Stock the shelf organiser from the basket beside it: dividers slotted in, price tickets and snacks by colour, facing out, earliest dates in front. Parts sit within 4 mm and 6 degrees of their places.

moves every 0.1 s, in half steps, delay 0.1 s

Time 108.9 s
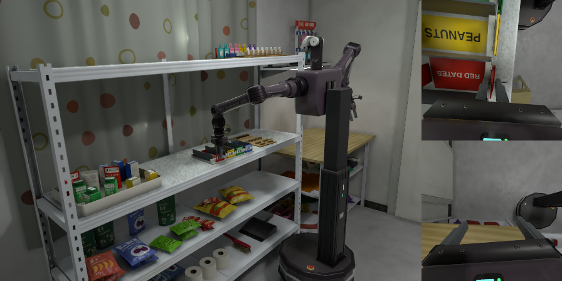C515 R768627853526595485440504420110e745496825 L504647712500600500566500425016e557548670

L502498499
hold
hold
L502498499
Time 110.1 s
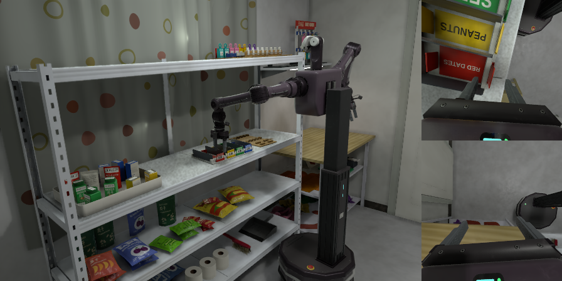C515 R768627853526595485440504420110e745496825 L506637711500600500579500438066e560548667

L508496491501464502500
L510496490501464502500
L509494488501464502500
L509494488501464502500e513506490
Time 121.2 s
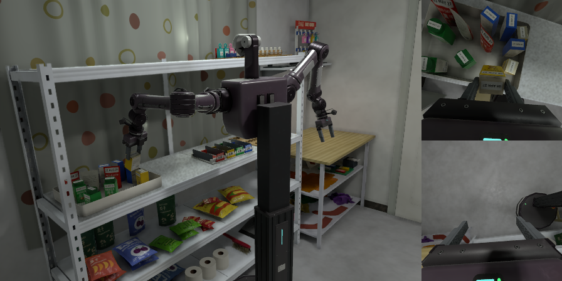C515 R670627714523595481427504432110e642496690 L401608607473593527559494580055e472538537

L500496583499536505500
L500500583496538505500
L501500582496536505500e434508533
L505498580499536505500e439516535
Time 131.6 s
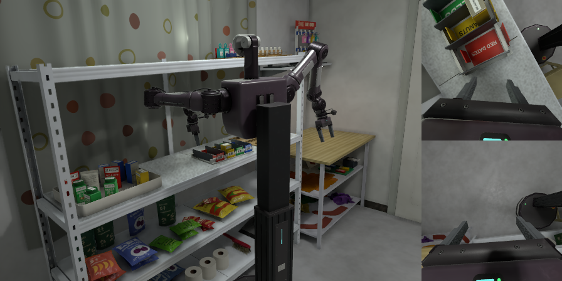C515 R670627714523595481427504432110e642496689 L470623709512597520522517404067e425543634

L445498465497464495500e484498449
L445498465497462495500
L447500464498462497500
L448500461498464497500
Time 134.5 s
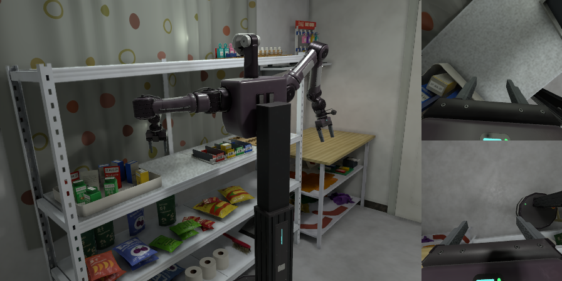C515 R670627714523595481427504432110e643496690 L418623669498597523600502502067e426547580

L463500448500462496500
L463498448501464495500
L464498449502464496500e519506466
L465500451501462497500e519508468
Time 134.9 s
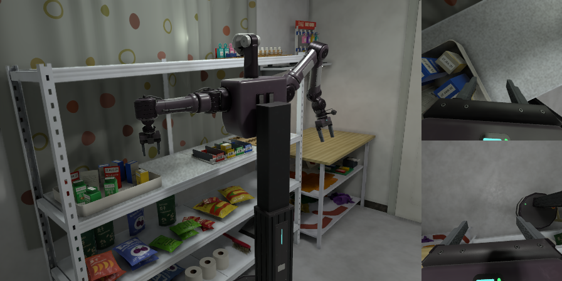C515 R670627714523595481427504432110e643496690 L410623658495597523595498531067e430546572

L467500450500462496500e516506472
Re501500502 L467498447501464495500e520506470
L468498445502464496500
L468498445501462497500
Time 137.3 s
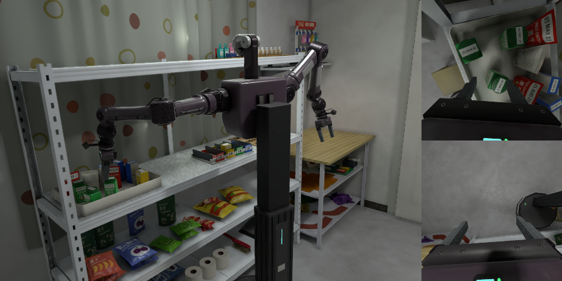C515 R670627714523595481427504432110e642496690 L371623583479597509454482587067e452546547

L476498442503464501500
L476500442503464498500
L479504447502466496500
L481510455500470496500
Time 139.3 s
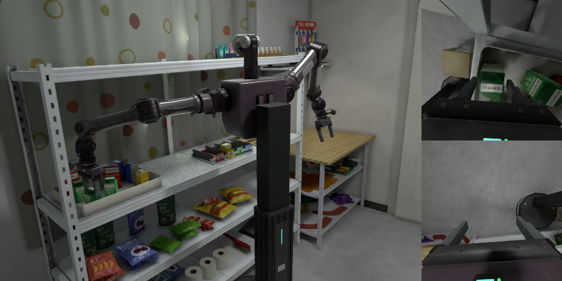C515 R670627714523595481427504432110e642496690 L362638565499600500419499559067e435548565

L505506497
hold
L503498498
hold
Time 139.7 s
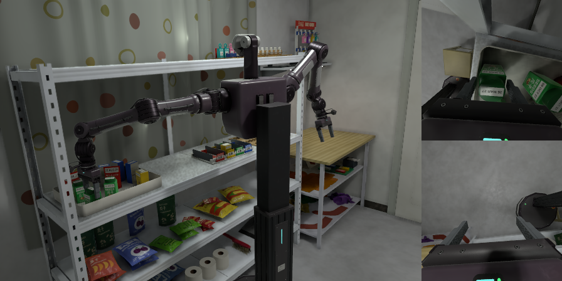C515 R670627714523595481427504432110e642496690 L363639565500600500419500559067e433548567

hold
hold
hold
L504498500
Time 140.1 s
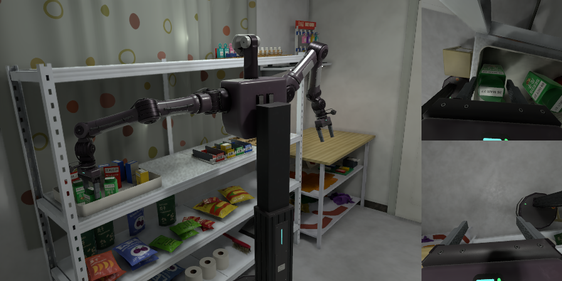C515 R670627714523595481427504432110e642496690 L362640565500600500419500559067e433548567

hold
hold
hold
L503498501500500500460
L502498499500500500460
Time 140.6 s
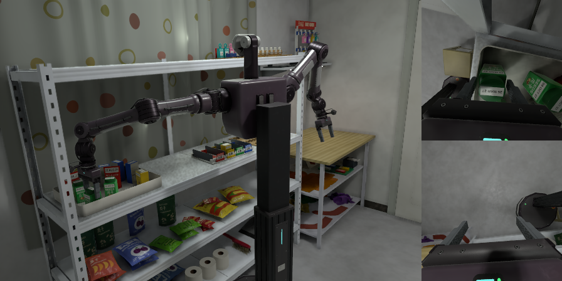C515 R670627714523595481427504432110e642496690 L363640565500600500419500559067e433548567

L502498499500500500460
hold
hold
L503498498500500500460
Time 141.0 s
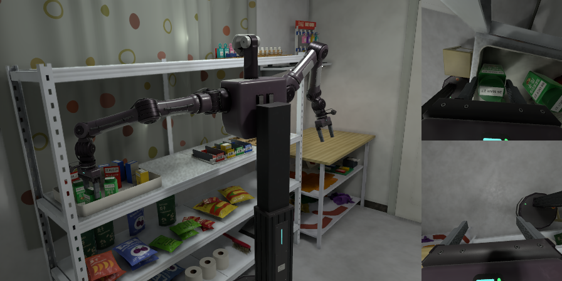C515 R670627714523595481427504432110e642496690 L363640565501600500419500559056e433548567

L502498499500500500490
L502498499500500500490
L503498501501500502490
hold
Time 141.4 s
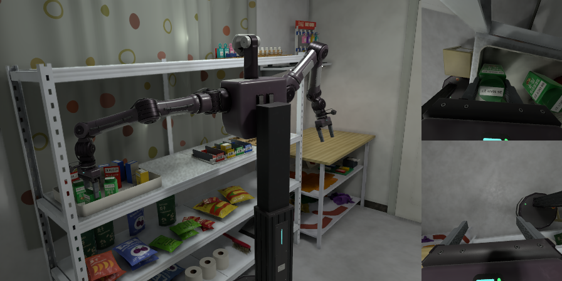C515 R670627714523595481427504432110e642496690 L362640565501600500419501559053e433548568

hold
L502498499
hold
hold
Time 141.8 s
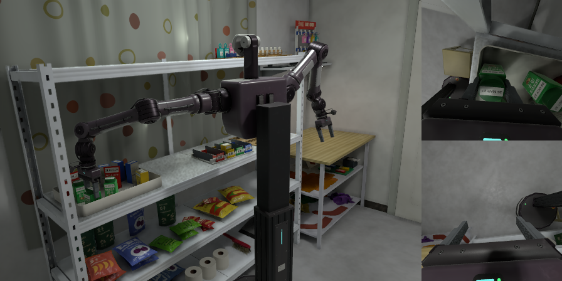C515 R670627714523595481427504432110e642496690 L363640565500600500419500559053e433548567

hold
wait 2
L503498498
hold
hold
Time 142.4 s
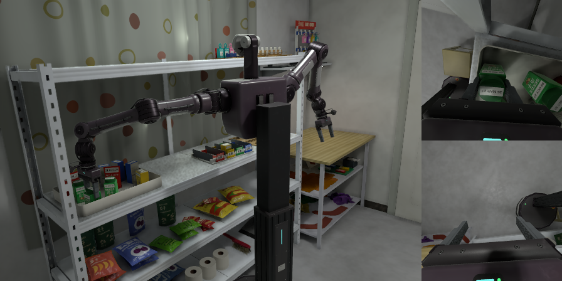C515 R670627714523595481427504432110e642496690 L363640565500600500419500559053e433548567

hold
L503484498499500503505
L506470499500500504500
L509450499503500512500
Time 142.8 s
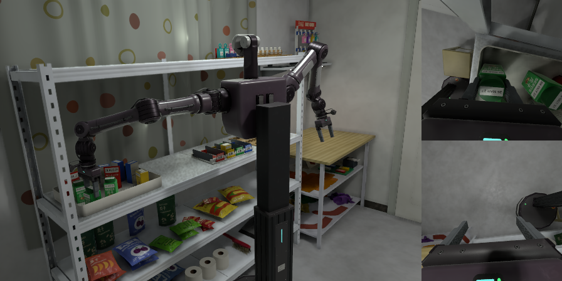C515 R670627714523595481427504432110e642496690 L363638565499600500419499559053e434548566

L512430497504500523500
L513418495507500528500
L514416496508500530500
L514418504508502530500
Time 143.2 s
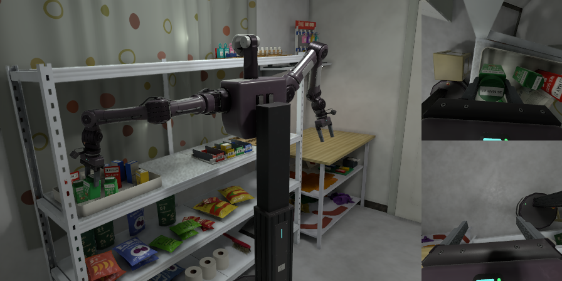C515 R670627714523595481427504432110e642496690 L365622564481598504421483559053e447546551

L515424510507508528500
L518442524505518520500
L521464536501526513500
L522482547496532509500
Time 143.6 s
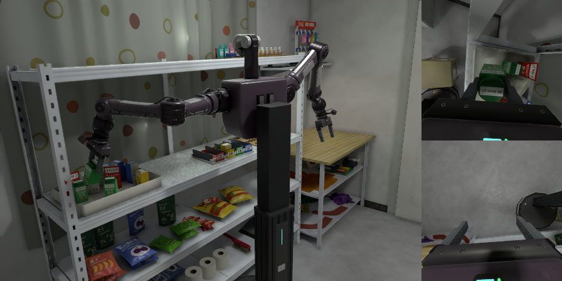C515 R670627714523595481427504432110e642496690 L368608568464593510432466565053e462546541

L524494551493536504500
L524498551492536502500
L524498551493536504500e504476500
L524500551493536504500e501472502
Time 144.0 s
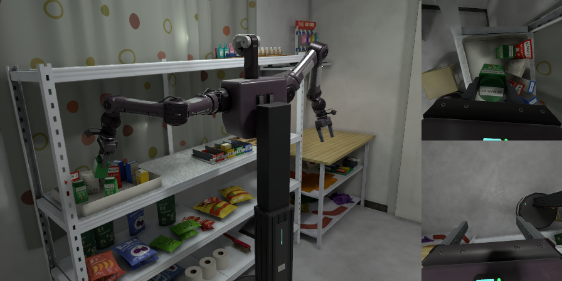C515 R670627714523595481427504432110e642496690 L373607579464592515453468582053e465546539

L525500552493536504500
L525498552495536503500
L524498551493536504500
L524498551493536504500
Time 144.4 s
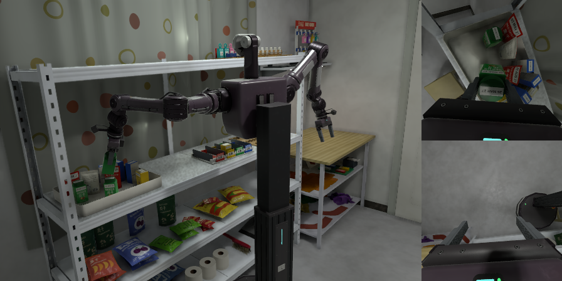C515 R670627714523595481427504432110e642496690 L378607591466592520479472594053e465542540

L524498551493534504500
L524498551494534506500
L523498549494536506500
L523498549496536505500
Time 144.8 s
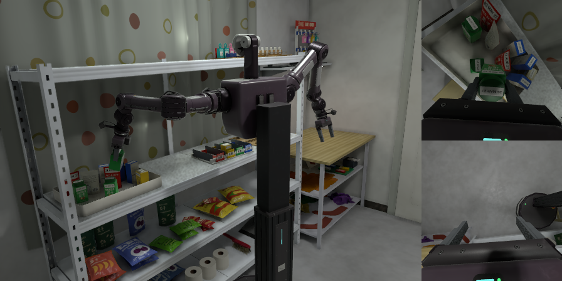C515 R670627714523595481427504432110e642496690 L383607602469592524506477597053e464541541

L524498551496536505500
L523498552494536506500e479504512
L522498550494534506500e477506513
L524498551494536506500
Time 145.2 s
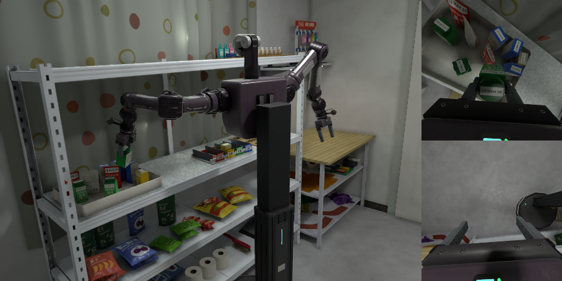C515 R670627714523595481427504432110e642496690 L388607614473592528534482592053e460540542

L524498551494536506500
L524498551497536506500
L525498548497536506500
L527498547497534506500
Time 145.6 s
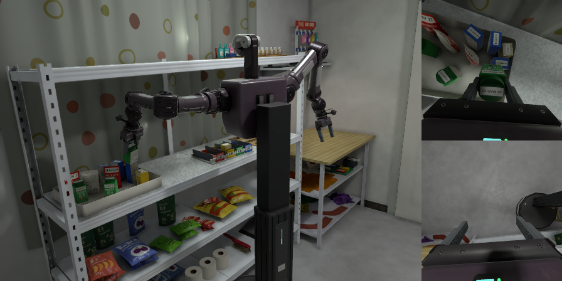C515 R670627714523595481427504432110e642496690 L393607626477592532559488580053e455540545

L527498547495534507500
L527498547495536507500
L529498546497536506500
L530496545497536506500
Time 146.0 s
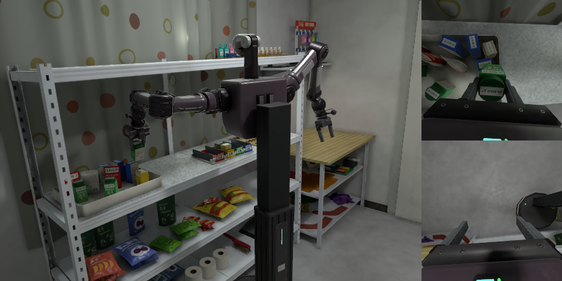C515 R670627714523595481427504432110e642496690 L399607637481592534579494561053e450540549

L529496543498536508500
L529498543498534508500
L530498540497532506500
L520498523498520504500
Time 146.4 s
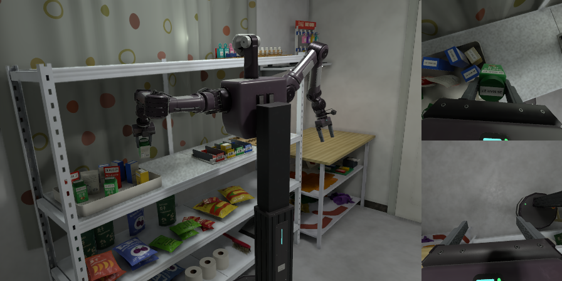C515 R670627714523595481427504432110e642496690 L406607647485592536593500538053e445541553

hold
L501498497
hold
hold
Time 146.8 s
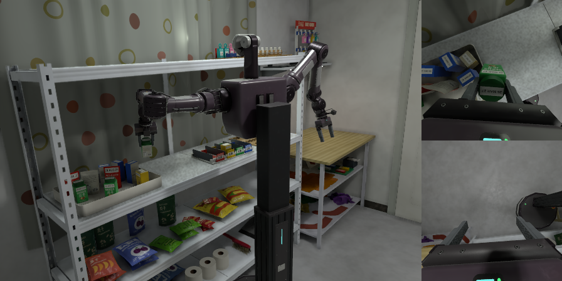C515 R670627714523595481427504432110e642496690 L407607649486592536595501532053e443541555

hold
hold
L499500498
hold
hold
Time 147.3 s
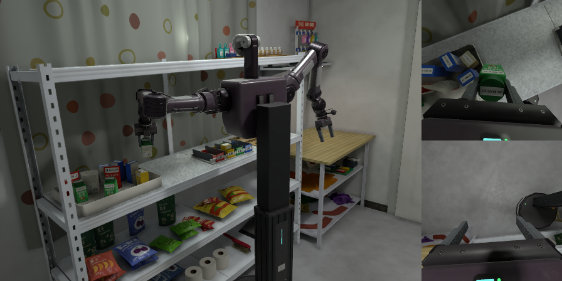C515 R670627714523595481427504432110e642496690 L407607649486592536595501532053e443541555

hold
L515498514500516504500
L531498533500532507500
L537498541498536508500
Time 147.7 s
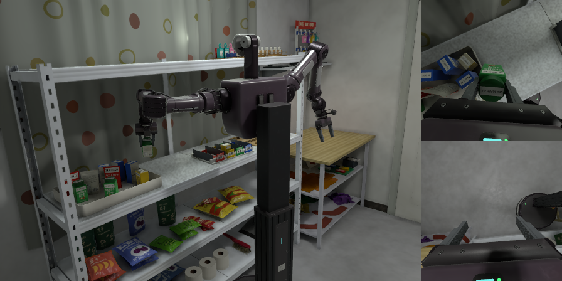C515 R670627714523595481427504432110e642496690 L409607651487592537597504524053e442541556

L537498541498536508500
L536498539498536508500
L536498539500536507500
L537498536500536507500
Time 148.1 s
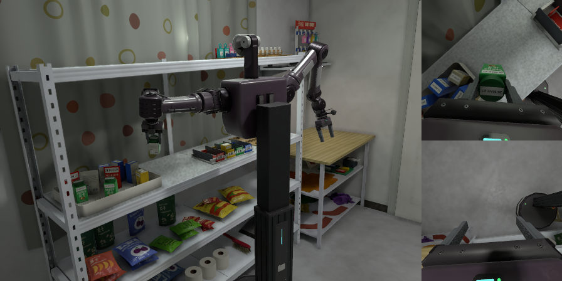C515 R670627714523595480427504432110e642496690 L417607661492592538599510496053e437543561

L539498535500536507500
L539498535501536509500
L539498535501536509500
L542498536500534507500
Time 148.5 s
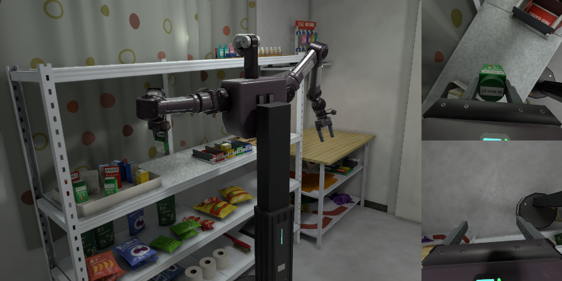C515 R670627714523595481427504432110e642496690 L425607670498592539594516469053e432545568

L542498533500534507500
L542498533501536509500
L544498532502536508500
L546498531502536508500
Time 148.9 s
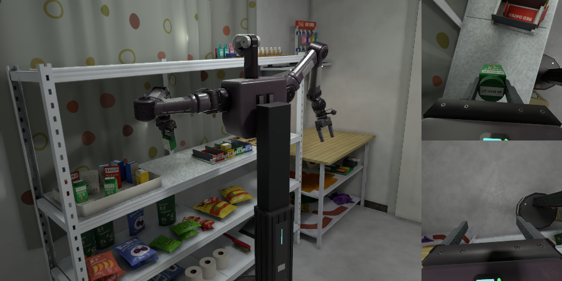C515 R670627714523595481427504432110e642496690 L434607678503592539580521444053e428547576

L545498530502536508500
L545498530502536508500e483504547
L546498529502534508500e485500546
L546498529502534508500
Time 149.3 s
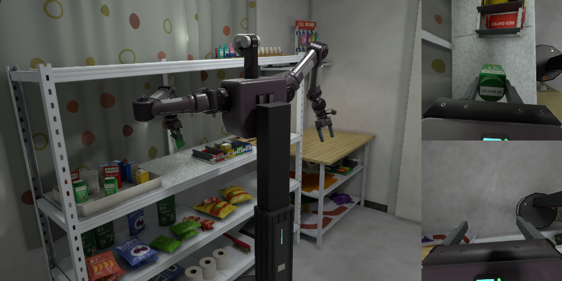C515 R670627714523595481427504432110e642496690 L445607685508592539560526425053e424549586

L548498528502536508500
L548498528502536508500
L550498527504536507500
L552498526503536505500e494496550
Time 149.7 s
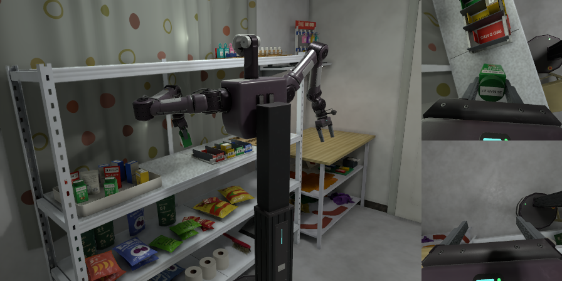C515 R670627714523595481427504432110e642496690 L455607692513592537536531412053e422550597

L551498524503536505500e494486554
L549498525503534505500e497490555
L550498527503534505500e500488553
L550498527503536505500e502488556
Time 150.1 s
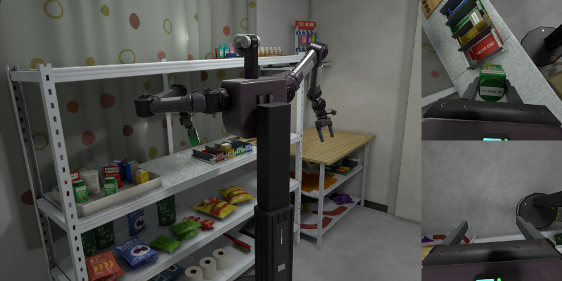C515 R670627714523595481427504432110e642496690 L467607699519592534509533406053e421549608

L549498525505536504500e501492555
L551498524506536506500
L551498524507536508500
L551498524508534509500e513490555
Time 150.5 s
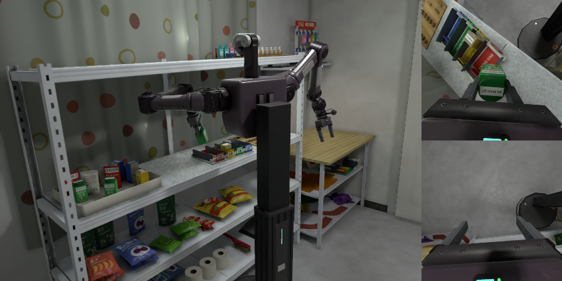C515 R670627714523595481427504432110e643496690 L478607705524592531481536409053e422547620

L551498524508534509500e516478556
L551498524509534511500e519476556
L551500524509532511500
L544514521504528511500
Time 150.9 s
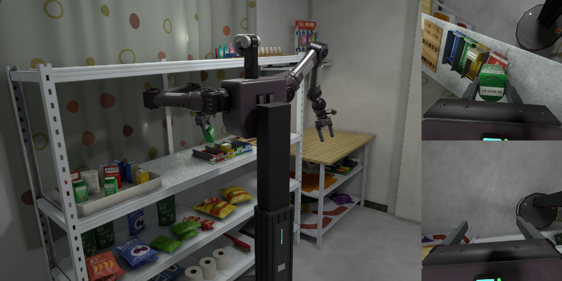C515 R670627714523595481427504432110e642496690 L490607711524592530455538419053e425543633

L535528517498522513500
L521530509495514512500
L508524502493506508500
L501514497
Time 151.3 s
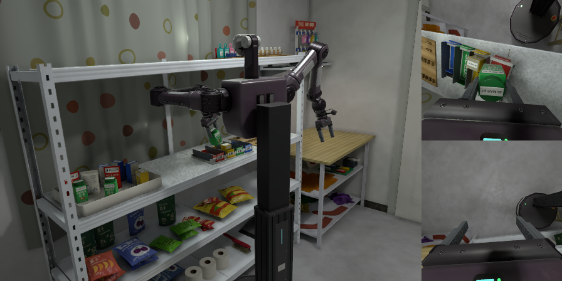C515 R670627715523595480427504432110e642496690 L497613715520595525440532426053e431543645

L500502496
hold
hold
hold
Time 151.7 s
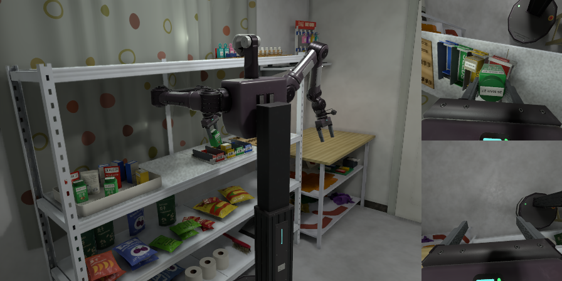C515 R670627714523595481427504432110e642496690 L497614715519595524440530426053e432543647

hold
B502497496
B509487486
B517474472
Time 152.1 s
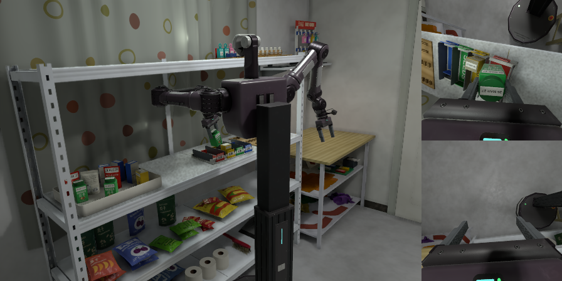C515 R671627714523595481426504432110e643496690 L498614716519595524439531427053e432543648

B523464461
B525459457
B524461460
B519469468
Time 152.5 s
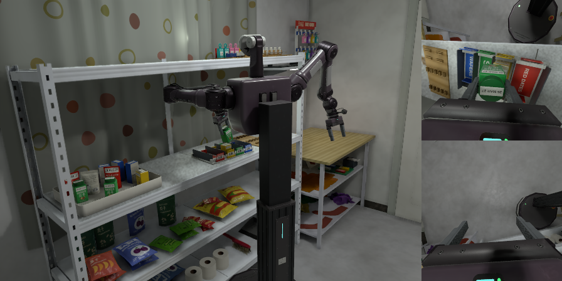C515 R690627717520595477419503442110e657496695 L519615740522595521431530434053e444543676

B510483481
hold
hold
hold
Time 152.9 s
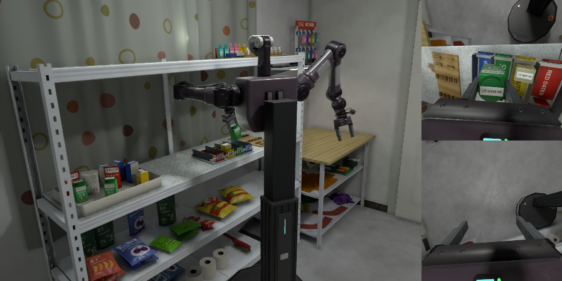C515 R699628717519595477416503446110e666495696 L528614748522595520428530438053e451543691

hold
hold
hold
hold
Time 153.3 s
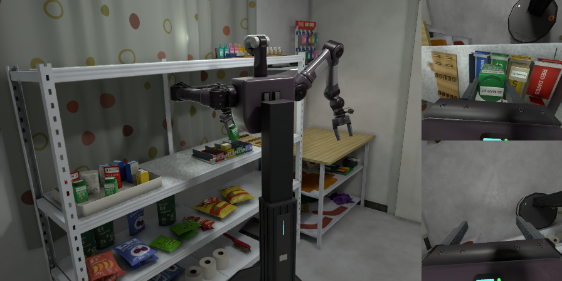C515 R697627716519595477416504445110e666496697 L527614747523595520428531438053e451543691

hold
hold
hold
R499498498 L499498498
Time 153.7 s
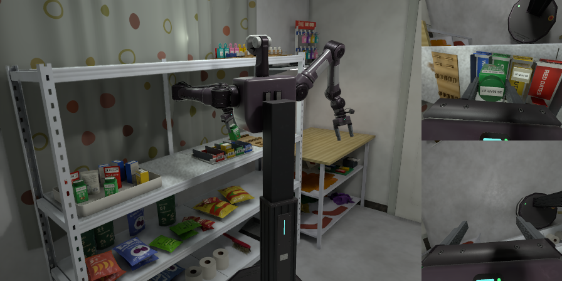C515 R698627716519595477416504446110e666496697 L527614747523595520428530438053e451543691

L504500502
hold
hold
hold
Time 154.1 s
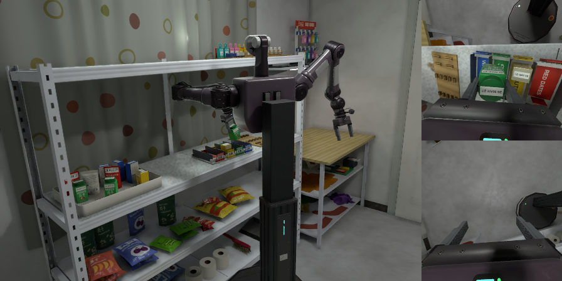C515 R698627717519595477416503446110e666496697 L528614748523595520428530438053e452543692

hold
hold
hold
L497506499498500504500
